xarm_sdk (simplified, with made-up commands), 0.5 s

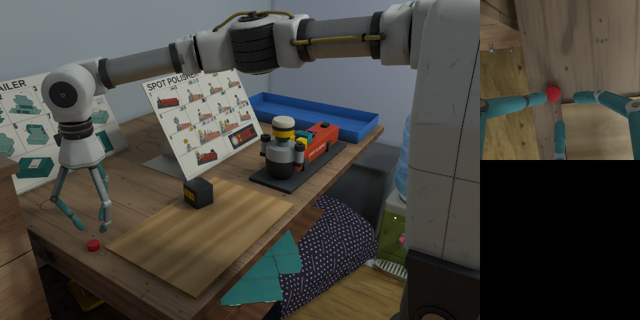R 654 86 810, -1 0 -100, -56 -83 1, 40, tips 0 -26 200, 23 13 200, -23 13 200. Base. Camera -3 468 1297, 53 -73 -44, -81 -59 0
arm.set_servo_cartesian([653.9, 85.7, 810.2, 179.7, 0.2, -34.4])
arm.set_gripper_position(194)
arm.move_thumb(0.0, -26.4, 199.6)
arm.move_index(22.7, 13.3, 200.0)
arm.move_middle(-23.0, 12.9, 199.8)
base.move(0.0, 0.0, 0.0)

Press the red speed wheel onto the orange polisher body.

arm.set_servo_cartesian([657.9, 97.1, 792.0, 180.1, 0.1, -35.1])
arm.set_gripper_position(195)
arm.move_thumb(0.0, -26.2, 199.5)
arm.move_index(22.6, 13.3, 200.0)
arm.move_middle(-23.3, 13.4, 199.9)
base.move(0.0, 0.2, 0.0)
